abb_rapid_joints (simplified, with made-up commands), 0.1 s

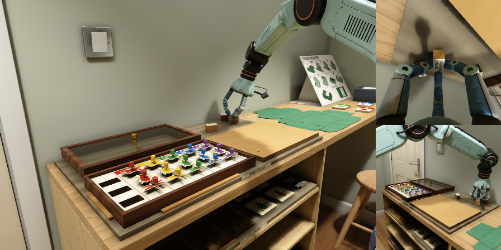R joints 27 48 59 28 60 -135, 623 -234 54, 26 25 -93, -12 97 23, 20, tips 0 -20 146, 16 11 146, -13 7 144. Torso joints 247. Base. Camera -35 561 291, 74 -62 -27, -65 -76 -3
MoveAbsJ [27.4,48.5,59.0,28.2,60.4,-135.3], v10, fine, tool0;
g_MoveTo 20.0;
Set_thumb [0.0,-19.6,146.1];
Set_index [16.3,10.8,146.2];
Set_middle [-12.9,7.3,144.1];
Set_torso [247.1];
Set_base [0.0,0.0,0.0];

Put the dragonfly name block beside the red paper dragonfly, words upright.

MoveAbsJ [27.5,46.4,58.8,27.6,62.4,-134.2], v150, fine, tool0;
g_MoveTo 5.3;
Set_thumb [0.0,-17.0,145.0];
Set_index [13.1,7.5,144.0];
Set_middle [-12.6,7.0,143.9];
